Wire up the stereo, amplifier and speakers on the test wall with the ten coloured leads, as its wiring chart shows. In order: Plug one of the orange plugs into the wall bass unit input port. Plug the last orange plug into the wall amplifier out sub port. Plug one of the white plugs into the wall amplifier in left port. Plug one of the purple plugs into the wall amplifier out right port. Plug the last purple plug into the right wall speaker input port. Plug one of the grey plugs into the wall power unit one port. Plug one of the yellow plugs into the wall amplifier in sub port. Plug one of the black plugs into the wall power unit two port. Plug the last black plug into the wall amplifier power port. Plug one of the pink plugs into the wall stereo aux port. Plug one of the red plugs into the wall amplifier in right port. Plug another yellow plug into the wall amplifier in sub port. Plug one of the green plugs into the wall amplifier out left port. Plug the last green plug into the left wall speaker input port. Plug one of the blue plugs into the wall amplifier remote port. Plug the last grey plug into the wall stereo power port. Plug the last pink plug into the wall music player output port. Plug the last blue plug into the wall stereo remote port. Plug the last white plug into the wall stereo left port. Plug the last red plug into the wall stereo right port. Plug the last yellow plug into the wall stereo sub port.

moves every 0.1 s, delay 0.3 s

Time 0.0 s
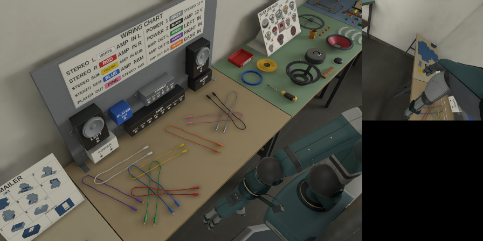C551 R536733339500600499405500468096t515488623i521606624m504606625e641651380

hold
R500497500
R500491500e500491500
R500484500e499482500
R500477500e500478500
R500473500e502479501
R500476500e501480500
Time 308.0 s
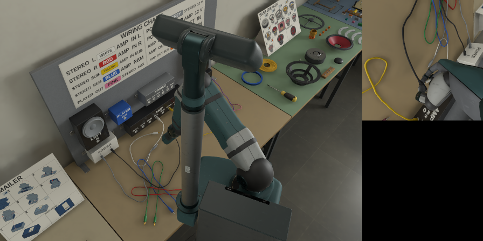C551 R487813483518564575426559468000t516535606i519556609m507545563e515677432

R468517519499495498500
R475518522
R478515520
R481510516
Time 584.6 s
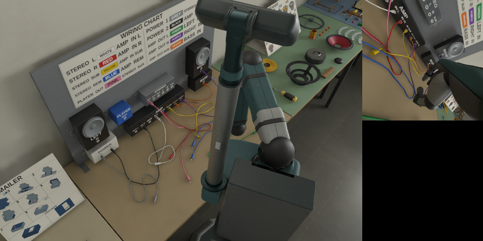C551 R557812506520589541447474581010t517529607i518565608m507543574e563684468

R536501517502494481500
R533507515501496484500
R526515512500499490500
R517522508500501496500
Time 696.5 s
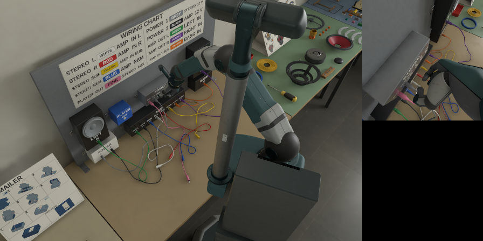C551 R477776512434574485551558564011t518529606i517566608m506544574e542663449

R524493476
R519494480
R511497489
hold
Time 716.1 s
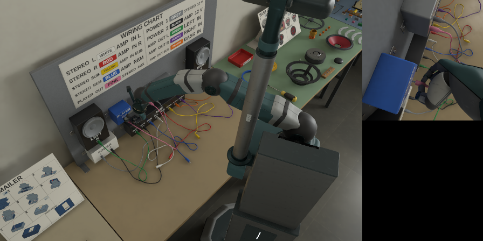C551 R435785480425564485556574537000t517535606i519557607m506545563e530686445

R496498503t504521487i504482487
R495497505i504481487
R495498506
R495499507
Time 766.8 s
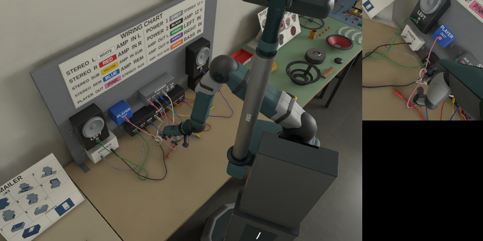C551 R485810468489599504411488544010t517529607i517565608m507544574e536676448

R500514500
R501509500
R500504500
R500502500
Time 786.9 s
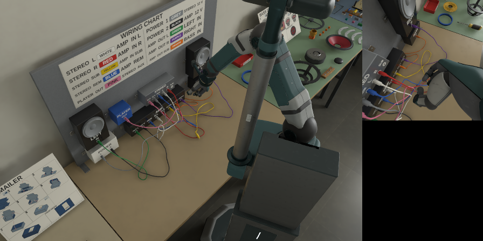C551 R512771512431572490559563551010t517529606i517565608m507543574e569648457

B500500492
B500500478
R501499501 B500500462
B500500448
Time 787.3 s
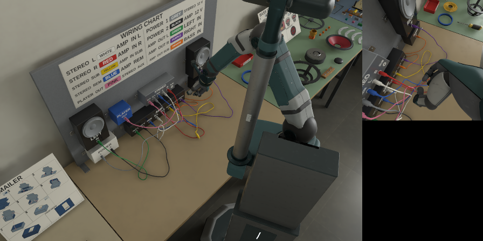C551 R512771512431572490559563551010t517529606i517565608m507543574e569648457

B500500438
R501500500 B500500432
B500500431
B500500434
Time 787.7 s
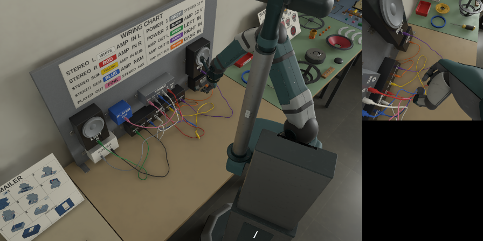C551 R524771521431572497564563545010t517529606i517565608m507543574e576648460

B500500440
B500500450
B500500463
R499500500 B500500478
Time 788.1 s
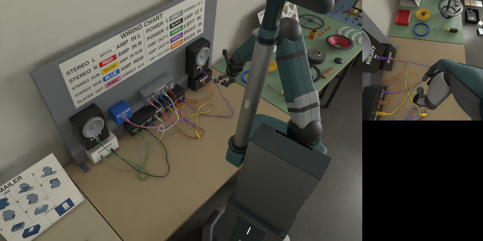C551 R551771534432572512571563531010t517529606i517565608m507543574e588648464

B502500493
R499500500 B510500500
R500500500 B522500501
B534500500
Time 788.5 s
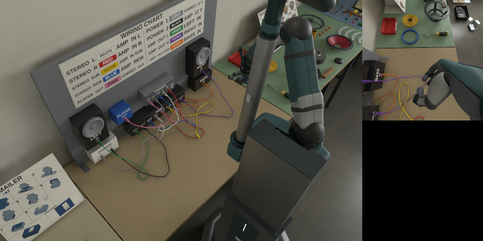C551 R567771539433572520575563522010t517529606i517565608m507543574e596648465

B545500500
B554500500
B560500500
B562500500
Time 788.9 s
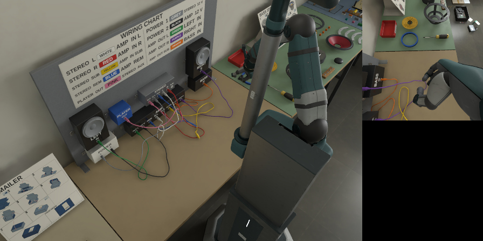C551 R573771544434572520575563522010t517529606i517565608m507543574e602648471

B562500500
B559500500
B554500500
B546500500
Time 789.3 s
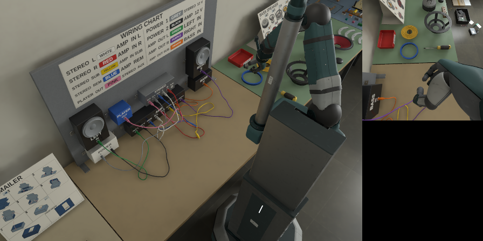C551 R591771562433572520575563522010t517529606i517565608m507543574e620648488

B536500499
B524500500
B511500500
B502500507
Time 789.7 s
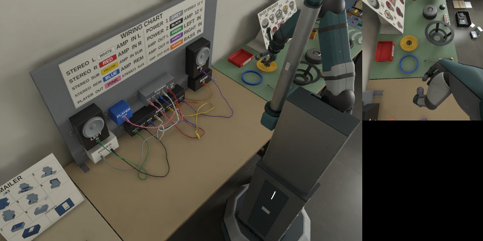C551 R608771579433572519574563522010t517529606i517565608m507543574e637648505

B499500520
B499500537
R500500500 B500500550
R499500500 B500500561
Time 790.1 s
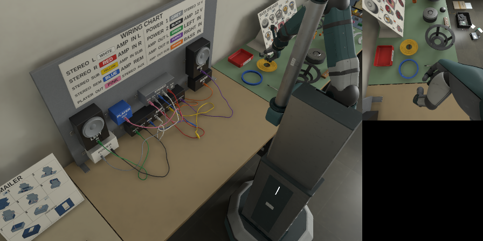C551 R612771583433572519574563522010t517529606i517565608m507543574e641648510

B500500567
B500500569
B500500566
B500500559
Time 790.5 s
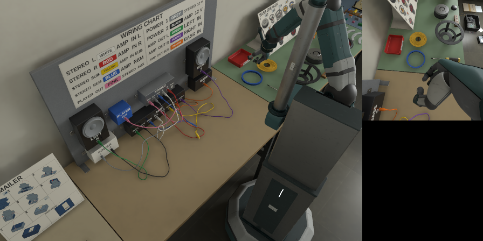C551 R592771577431572510570563533010t517529606i517565608m507543574e632648508

B500500549
B500500535
B500500519
R501500500
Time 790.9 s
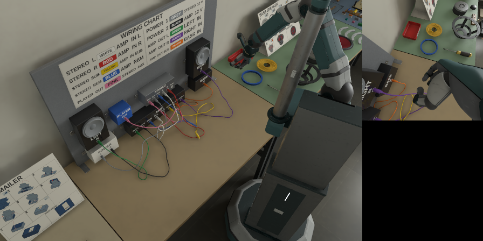C551 R567771564431572496563563546010t517529606i517565608m507543574e620648504

R502500501
hold
hold
hold
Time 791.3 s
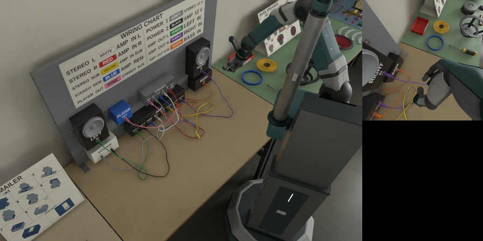C551 R559771558431572491559563550010t517529606i517565608m507543574e616648502

R498502497502495500500
R496505494503490499500
R494507491504486498500
R492508489505483498500
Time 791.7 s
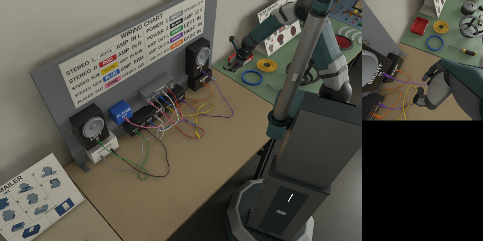C551 R560771558431572491559563550010t517529606i517565608m507543574e616648502

R490509487507480498500
R489510485508478498500
R488511484509476497500
R487512483509475497500
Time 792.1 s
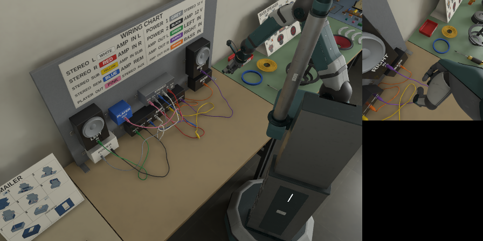C551 R557774554436575482549558565010t517529606i517565608m507543574e614649502

R487512483509475497500
R487511482510475497500
R487511482510475497500
R487511482510475497500
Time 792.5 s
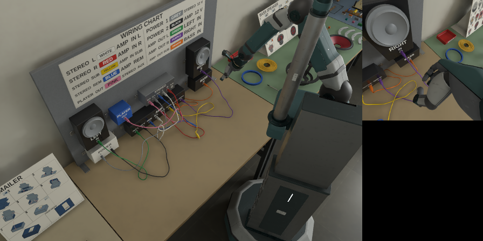C551 R553779547448580471524547585010t517529606i517565608m507543574e610651502

R487511482511475497500
R487511482511475497500
R487511482511475497500
R487511481511476497500
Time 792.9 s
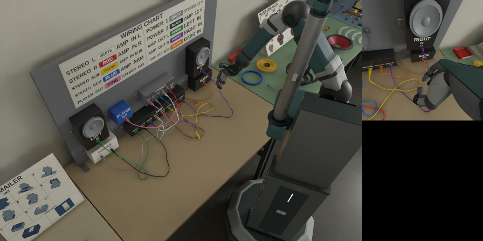C551 R548784540465587467491532594010t517529606i517565608m507543574e605654501

R487512481511476497500
R487511481512476497500
R488511481512476497500
R488511481512476497500
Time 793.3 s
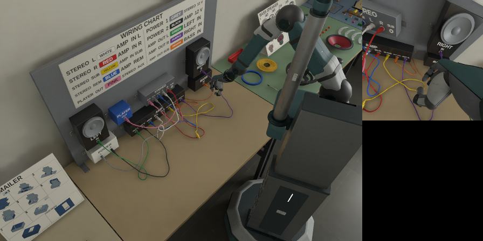C551 R543790532482594472457518588010t517529606i517565608m507543574e600657499

R488512480513476497500
R489512480513476497500
R489512479513477497500
R489512479513477498500
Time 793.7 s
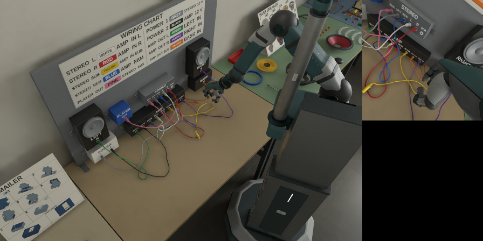C551 R538795525495599486428506569010t517529606i517565608m507543574e594661496

R489512479514477498500
R489512480514477498500
R489512480514478498500
R490512480515478499500
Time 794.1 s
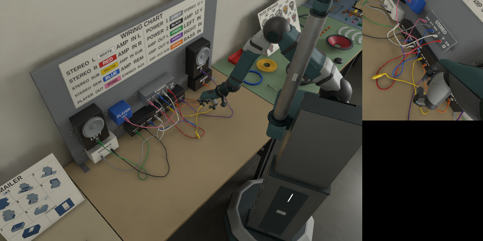C551 R534800518501600506408498539010t517529606i517565608m507543574e588665492

R491511481514479499500
R491511482513481499500
R492514483512483500500
R492518483510486500500
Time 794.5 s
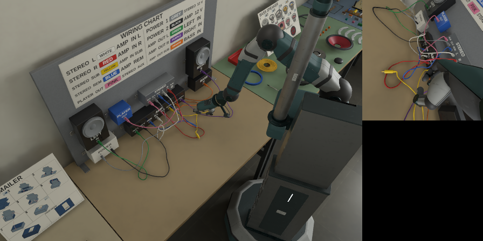C551 R529806510498596528400497504010t517529606i517565608m507543574e583671488

R492522485506490500500
R493524487502494500500
R495522490500497500500
R496518492500498500500
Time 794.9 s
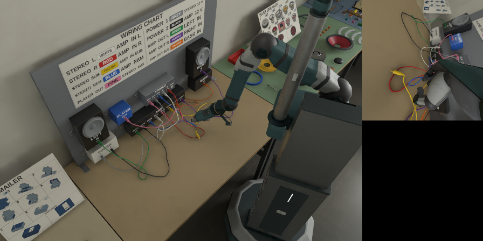C551 R525812504490589544402499478010t517529606i517565608m507543574e578678484

R497513494
R498508495
R499504497
R500502499500500500500
